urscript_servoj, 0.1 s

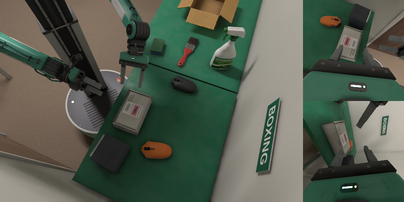R joints -26 12 -36 101 10 3 74, 341 29 154, 76 60 -23, 18 15 97, 66. L joints -26 5 -2 119 35 -59 133, 389 160 172, 51 -49 -71, -68 -73 1, 66. Torso joints 931. Base. Camera 792 39 874, -37 20 -91, 49 87 -1
servoj([-0.4491, 0.2019, -0.6325, 1.7543, 0.1692, 0.0597, 1.2887]) # right
rq_move(101) # right
servoj([-0.4561, 0.0909, -0.0319, 2.0726, 0.6175, -1.0284, 2.3216]) # left
rq_move(102) # left
set_torso([0.931])
set_base([0.000, 0.000, 0.0000])

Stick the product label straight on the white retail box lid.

halt
